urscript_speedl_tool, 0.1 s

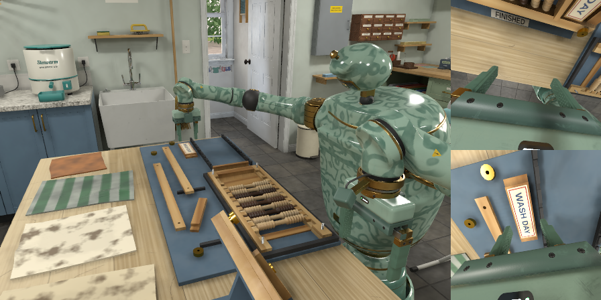R -166 462 1331, 0 100 1, 94 -1 35, 58. L 245 380 477, 0 100 1, -33 0 95, 110. Base. Camera 1420, 0 37 93, 100 1 0

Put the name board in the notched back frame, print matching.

speedl(in_tool([0.030, -0.011, 0.080, -0.01, 0.01, 0.05]), a=5) # right
rq_move(120) # right
speedl(in_tool([0.000, 0.000, 0.000, 0.00, 0.00, 0.00]), a=5) # left
rq_move(0) # left
set_base([0.000, 0.000, 0.00])
